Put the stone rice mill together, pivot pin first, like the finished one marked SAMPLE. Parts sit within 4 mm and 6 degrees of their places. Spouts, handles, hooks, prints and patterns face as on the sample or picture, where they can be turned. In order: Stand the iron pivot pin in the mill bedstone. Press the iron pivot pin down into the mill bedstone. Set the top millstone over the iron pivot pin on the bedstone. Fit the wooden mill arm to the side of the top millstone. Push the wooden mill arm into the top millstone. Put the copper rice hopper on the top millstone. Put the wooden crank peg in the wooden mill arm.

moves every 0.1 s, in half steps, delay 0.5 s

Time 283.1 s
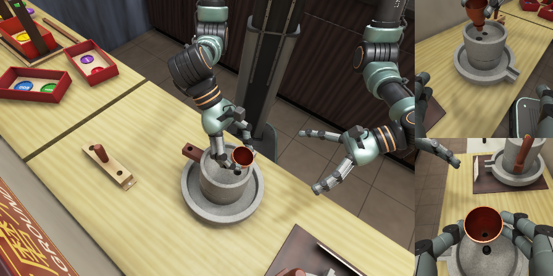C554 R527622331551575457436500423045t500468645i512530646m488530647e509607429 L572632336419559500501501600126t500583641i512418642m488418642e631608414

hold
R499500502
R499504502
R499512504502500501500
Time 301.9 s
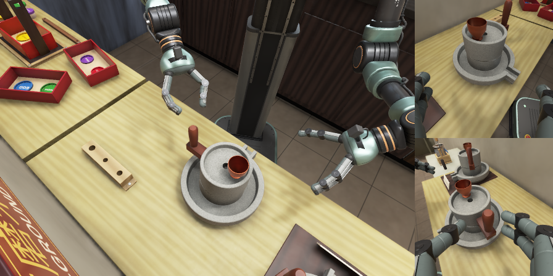C554 R494616367532555423407503464050t500466646i512532646m488533647e451584488 L572632336419559500501501600126t500583641i512418642m488418642e631608414

hold
hold
hold
hold
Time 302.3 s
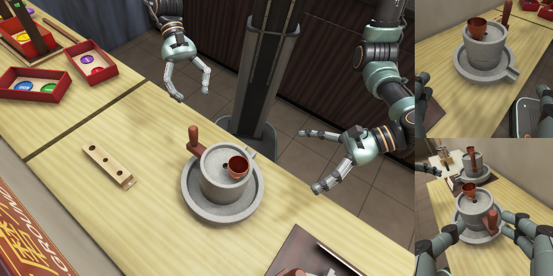C554 R496611371532555423407503464050t500466646i512532646m488533647e439568486 L572632336419559500501500600126t500583641i512418642m488418642e631608413

hold
hold
hold
hold
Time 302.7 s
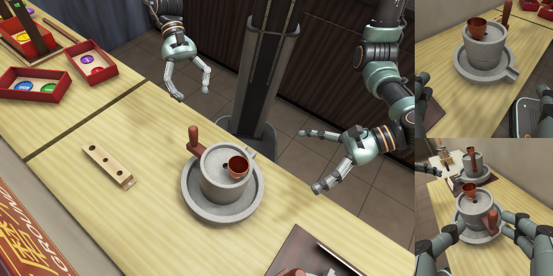C554 R496611372532555422407503464050t500466646i512532646m488533647e439567485 L572632336419559500501501600126t500583641i512418642m488418642e631608414

hold
hold
hold
hold
